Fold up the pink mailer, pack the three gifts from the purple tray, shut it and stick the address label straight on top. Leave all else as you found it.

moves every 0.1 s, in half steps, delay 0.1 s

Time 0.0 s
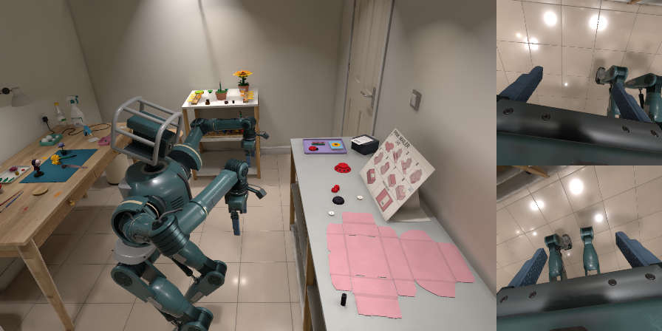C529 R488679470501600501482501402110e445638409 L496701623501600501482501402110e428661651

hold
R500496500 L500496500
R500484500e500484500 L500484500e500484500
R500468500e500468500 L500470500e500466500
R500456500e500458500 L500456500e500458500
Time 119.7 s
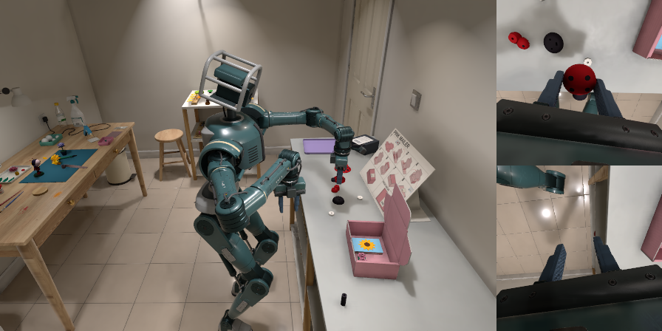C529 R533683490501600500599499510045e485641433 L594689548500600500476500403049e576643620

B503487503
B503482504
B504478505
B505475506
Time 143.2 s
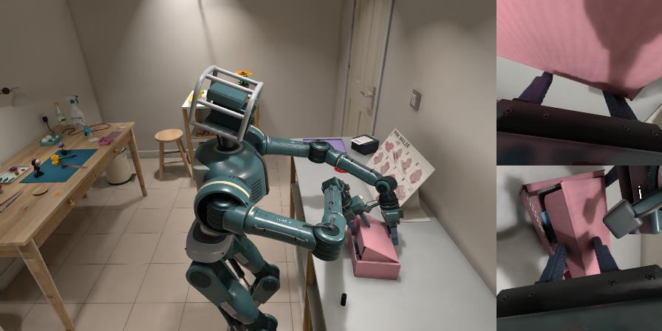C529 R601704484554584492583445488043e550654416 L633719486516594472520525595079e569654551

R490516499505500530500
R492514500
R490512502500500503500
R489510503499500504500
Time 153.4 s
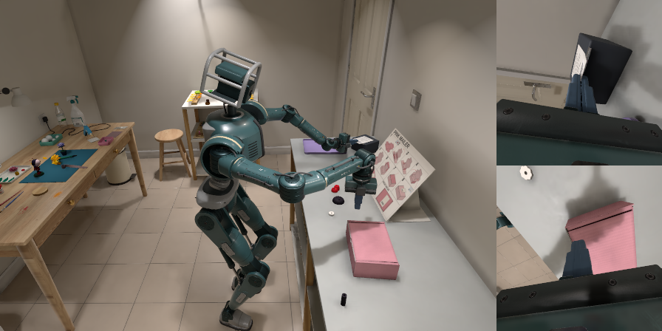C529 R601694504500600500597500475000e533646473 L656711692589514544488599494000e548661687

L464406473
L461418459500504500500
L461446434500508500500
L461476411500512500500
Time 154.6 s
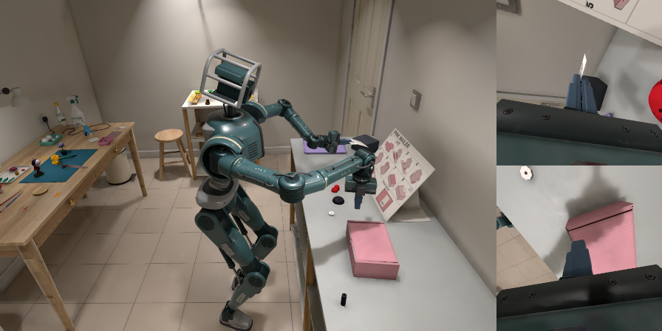C529 R601694504500600500597500475000e533647473 L631689644596514524486599497000e544655692

L462496399500516500500
L460498399500516500500
L461498397500514500500
L462498399500514500500e543520444
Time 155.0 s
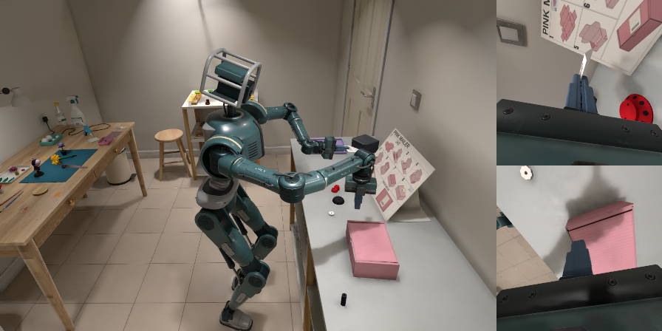C529 R601694504500600500597500475000e533647473 L623689622598514513486599498000e552658684

L462498399500514500500e543518439
L461498400500514500500e540520433
L460498399500516500500e535524430
L461498397501516499500e532524428
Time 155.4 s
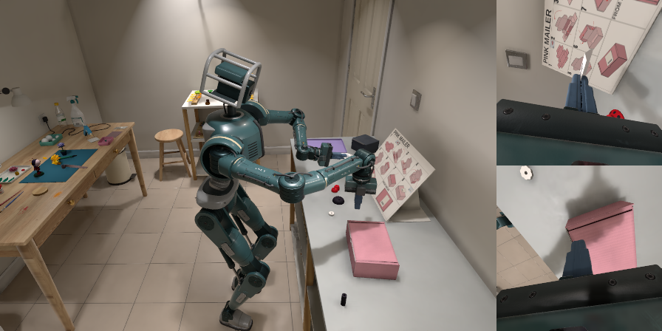C529 R601694504500600500597500475000e533647473 L615689600599514503486599499000e561663671

L461498397499516499500e529522422
L461498400500514500500e526520419
L461498400500514500500e520518416
L461498397500516500500e516516415
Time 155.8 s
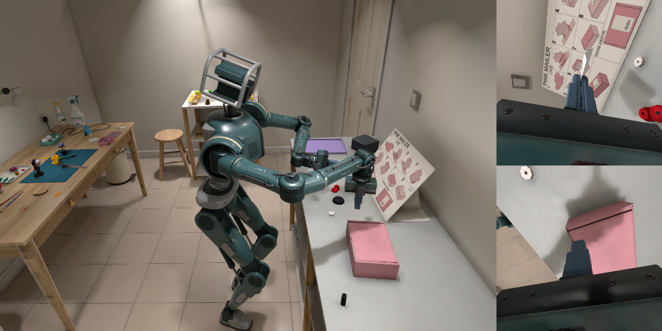C529 R601694504500600500597500475000e533647473 L606688578599514492486599501000e568668654

L461498397500516500500e511516415
L460498399500514500500e506514414
L460496399500514500500e501510414
L464498406500514500500e495508419
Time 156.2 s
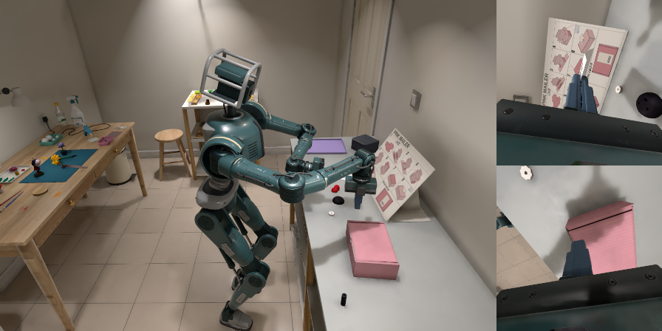C529 R601694504500600500597500475000e533647473 L597688555597514481486599502000e570671635

L478498442
L491500480500504500500
hold
hold
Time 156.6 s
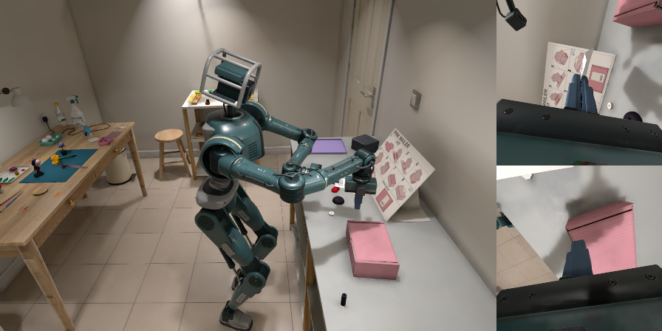C529 R601694504500600500597500475000e533647473 L592687542596514475486599503000e569672624

hold
B500498500
B501494501
B502490502
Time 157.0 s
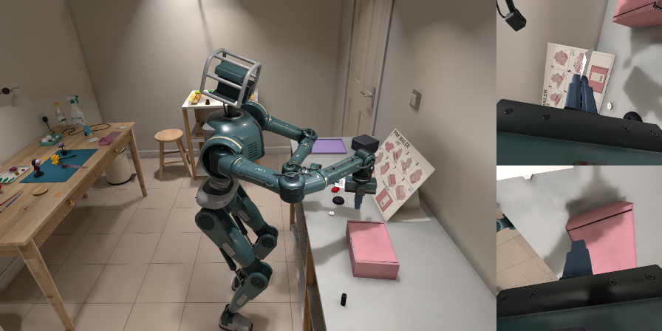C529 R601694504500600500597500475000e533647473 L592687542596514475486599503000e569672624

B503486503
B504482504
B505478505
B505475506
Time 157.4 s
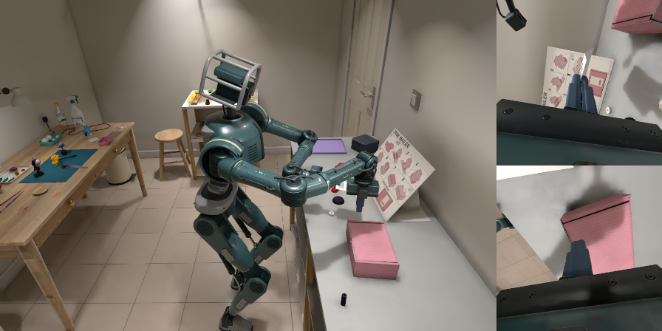C529 R602694498500600500597500476000e533647468 L592687536596514476486599503000e569672619

B505472507
B506470507
B507467507
B507465508
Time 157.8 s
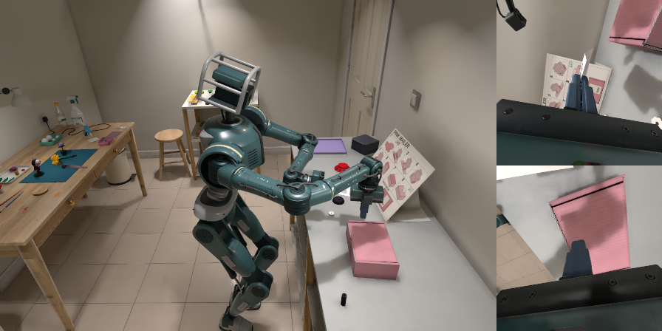C529 R603694488500600500598500478000e535647457 L593687526596514478486599503000e567672609

B507464508
B508463508
B508462509
B508461509
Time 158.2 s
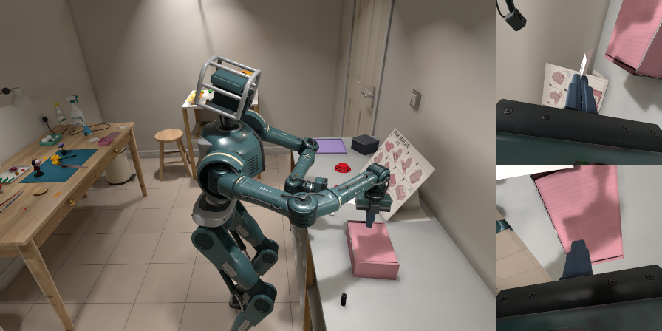C529 R604694475500600500598500481000e537647442 L593687513597514480486599503000e566672595

B508462509
B508463508
B508464508
B507465508
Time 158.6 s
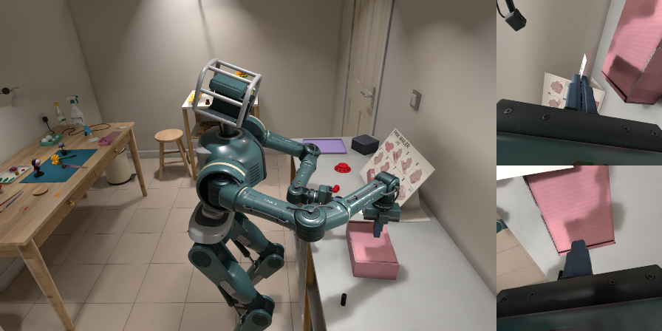C529 R607694462500600500599500483000e540647427 L595687499597514483486599502000e565672581

B507466508
B506469507
B506472506
B505475506
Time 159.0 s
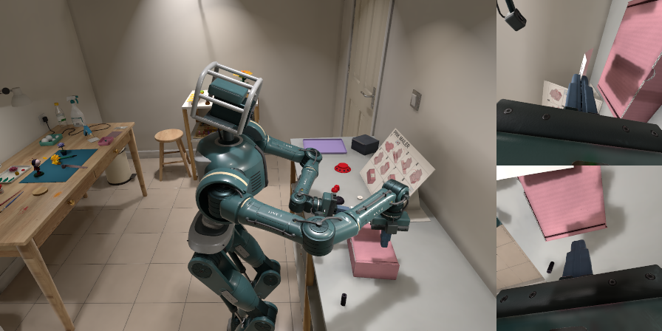C529 R609694450500600500599500485000e543647414 L596688487598514485486599502000e564672568

B504478505
B503482504
B503485503
B503489503
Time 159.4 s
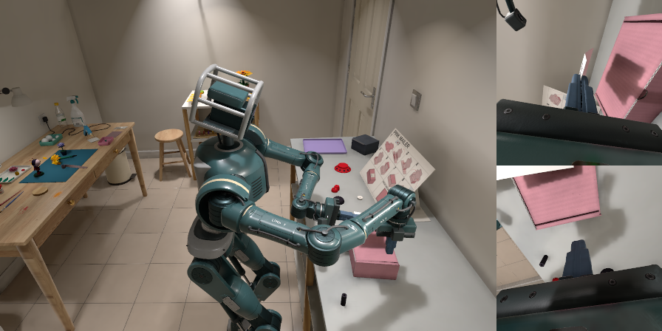C529 R610694443500600500599500487000e545647405 L596687480598514486486599502000e564672560

B502493502
hold
hold
hold
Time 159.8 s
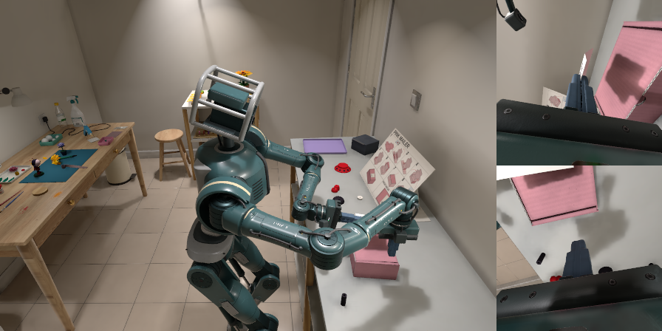C529 R611694441500600500599500487000e546647402 L597687478598514487486599502000e564672557

hold
hold
R509504537 L503540491
R519510575 L504580484
R523512590 L503600486501500507500
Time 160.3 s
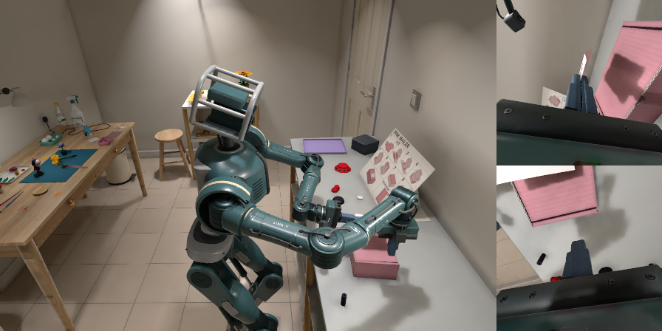C529 R611694444500600501599500487000e547647404 L597690477598514487486599502000e564674556

R523512587500502500500 L500594492502502513500e483532489
R521524582 L499560496500502511500
R518540576 L500520500500500506500
R512560556 L500502500
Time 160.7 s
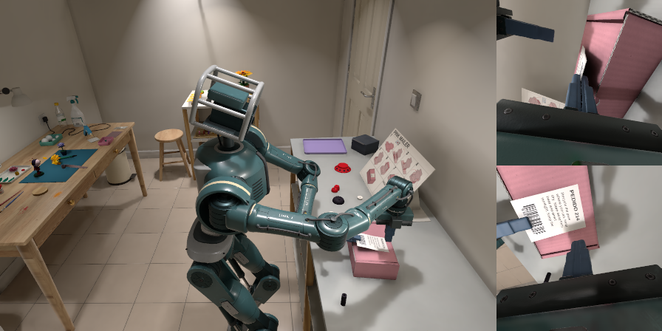C529 R616698463500600500599500486000e554648421 L598709475597520486480598503000e560681554

R506572537
R503560517
R501536504
R501524499
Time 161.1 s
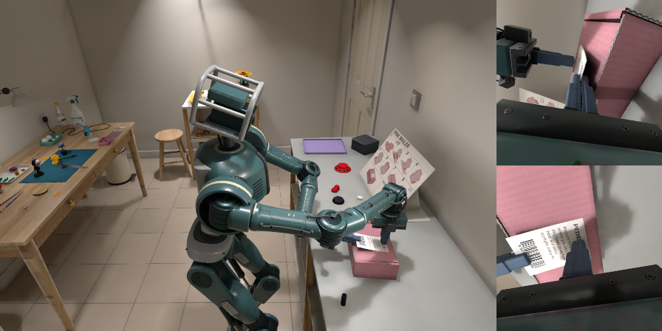C529 R618711472500600500599500486000e555654430 L598709475597521487479598503000e560681554

R501520499
R501522499
Re500502500
hold
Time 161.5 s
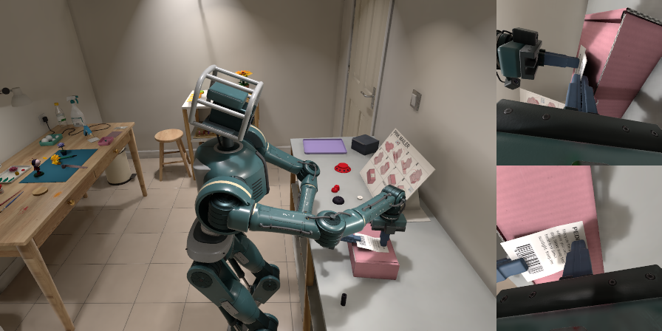C529 R618713472500600500599500486000e555655431 L598709475597521487480598503000e560681554

hold
hold
L500500500500500500510
L500498500500500500509
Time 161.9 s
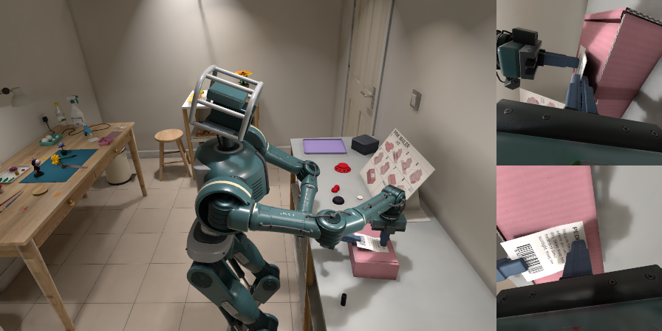C529 R618713472500600500599500486000e555654431 L598709475597521487480598503000e560681554

L494496500
L470492505
R500518500 L448490513499500501522
R499500499 L456486536501500507500
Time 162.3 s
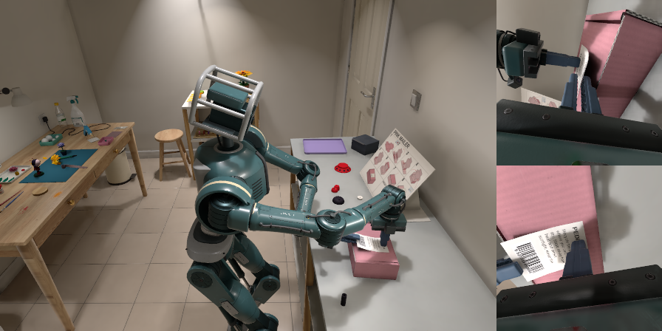C529 R618713472501600500599499486000e555654431 L595708476597520487480598503008e560681554

R494484500 L475482560502500513500e505486555
R462480505 L485478572502500516500e505478569
R434490508 L484478574502500516500e502476572
R449518503 L482480572503500514500
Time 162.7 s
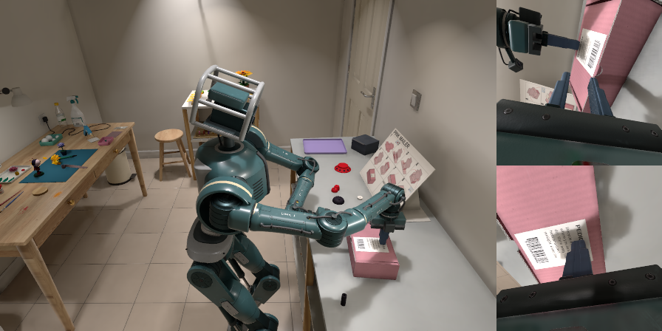C529 R615710473500600500599500486000e554654427 L588704487595528486472596504030e560680564

R482536502 L485480567503498514500
R497528503 L492488542
R499518501 L499496516500500503500
hold
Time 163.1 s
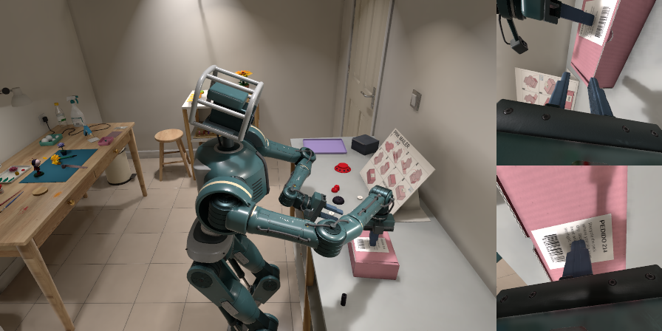C529 R608713473501600500599499486000e553656422 L584700500592537487463593505030e559676577

L504502499
hold
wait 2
R499516501
R499498501
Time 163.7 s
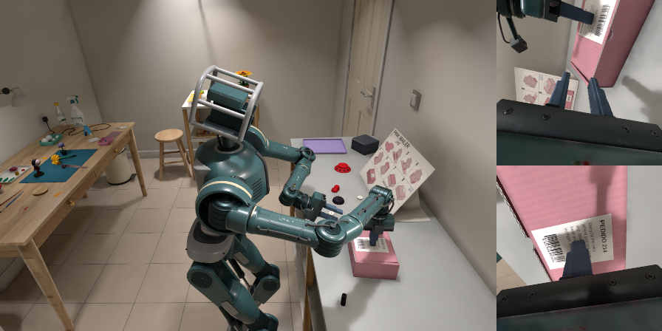C529 R608713473501600500599499486000e553656422 L584700500592537487463593505030e559676578

R493482501
R463478506
R436490508
R449518506
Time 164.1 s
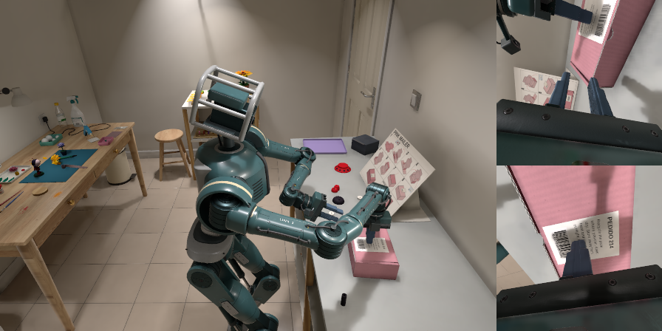C529 R603710474500600500599500487000e552656419 L585700500592537487463593505030e559676578

R482538502
R499530501e499506501
hold
hold
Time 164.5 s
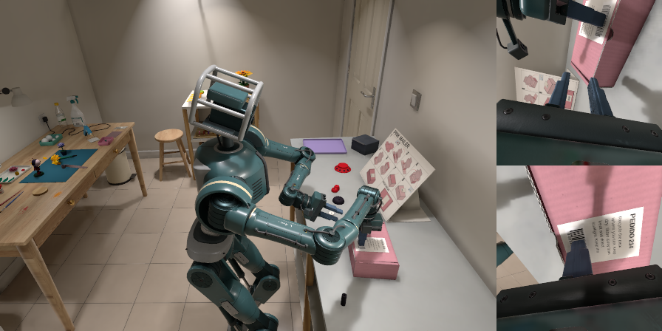C529 R599713474501600500599499486000e551658416 L584700500592537487463593505030e559675578

hold
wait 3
R500510500
R500480500
R500448494
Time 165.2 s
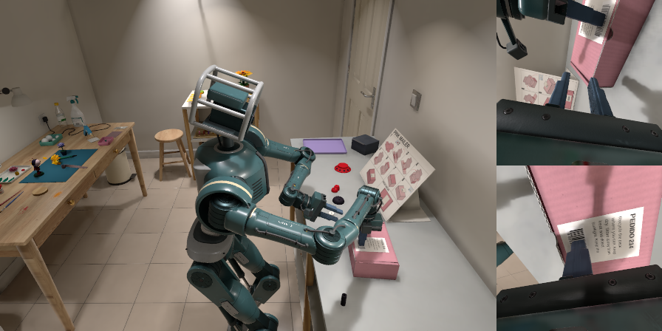C529 R599713474500600500599500486000e551657416 L585700500592537487463593505030e559675578

R488434466
R473446434500500500530
R465456418
R464458417
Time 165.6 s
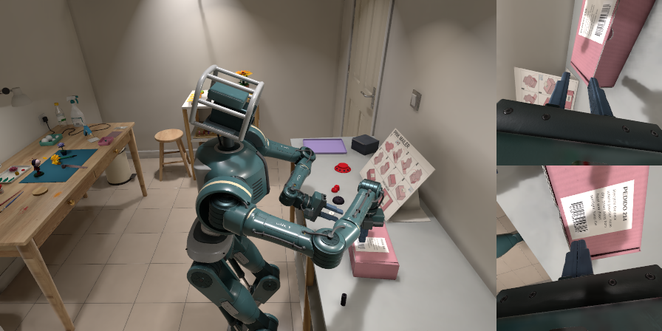C529 R595701465500600500599500486004e548653408 L585700500592537487463593505030e559675578

R465456418
R467456417e456474434
R467458417
R468462424
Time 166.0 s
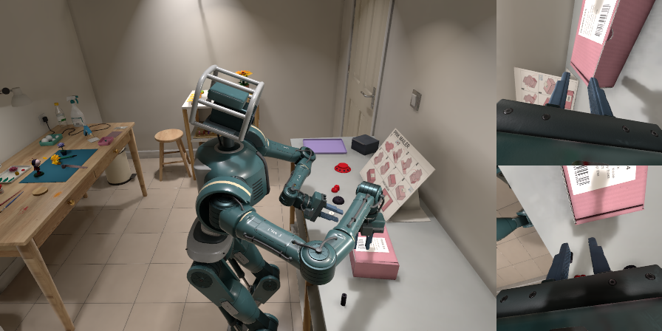C529 R588692447501600500599499486030e539648392 L585700500592537487463593505030e559675578

R478476454
R493492485
R500500500499500501500
hold
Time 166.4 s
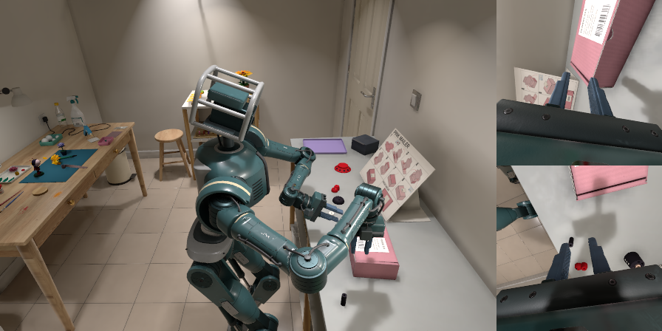C529 R584687439500600501599500486030e532646384 L585700500592537487463593505030e559675578

hold
hold
hold
hold
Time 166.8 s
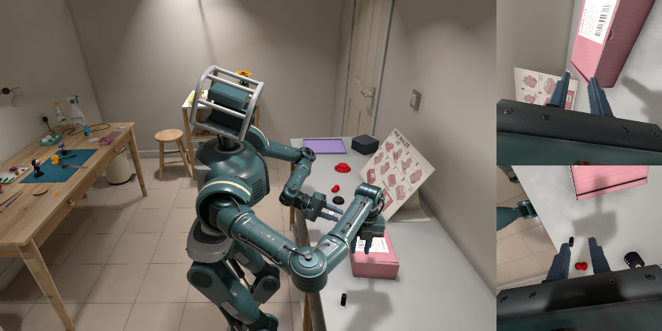C529 R584687439500600500599500486030e532646385 L585700500592537487463593505030e559675578

hold
hold
hold
hold
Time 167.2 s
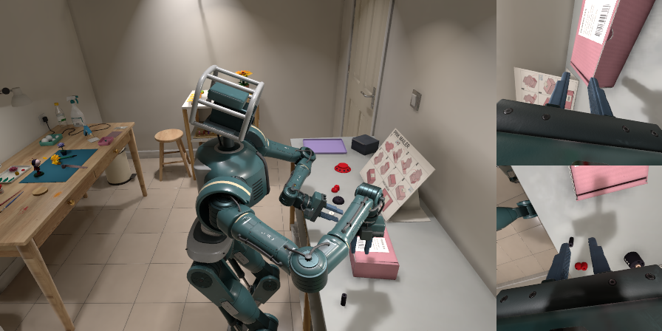C529 R584687439500600500599500486030e532646385 L585700500592537487463593505030e559675578

done
